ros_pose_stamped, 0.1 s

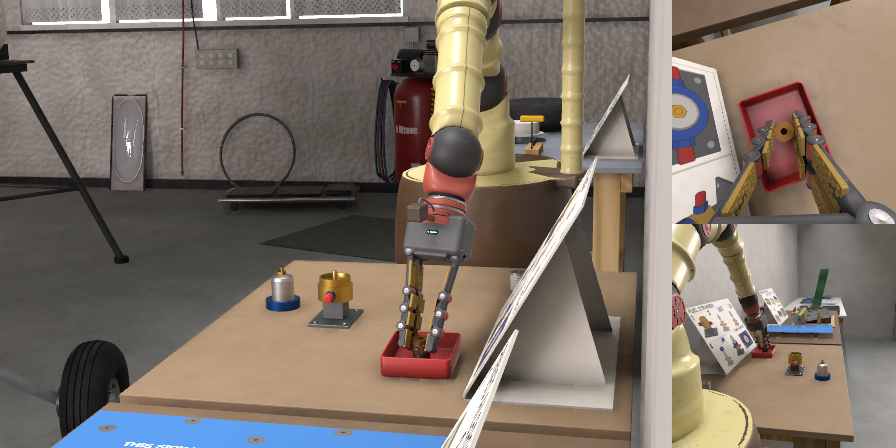R 807 341 42, 43 5 -90, 10 -99 0, 24. Camera 2122 1166 527, -79 -58 -20, -59 81 -3
pose: {position: {x: 0.8072, y: 0.3406, z: 0.0415}, orientation: {x: -0.973, y: -0.051, z: -0.224, w: 0.012}}
gripper: {position: 0.0236}

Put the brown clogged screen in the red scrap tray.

pose: {position: {x: 0.8071, y: 0.3410, z: 0.0414}, orientation: {x: -0.973, y: -0.051, z: -0.224, w: 0.012}}
gripper: {position: 0.0398}
